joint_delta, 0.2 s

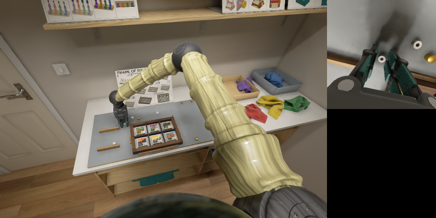R joints 100 15 45 81 111 51 65, 827 -46 884, 0 0 -100, -18 -98 0, 25. Torso joints 799. Base. Head -24 44. Camera 125 -34 1651, 66 -29 -70, -41 -91 0

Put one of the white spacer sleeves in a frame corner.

R502500498503495497500475 E501500
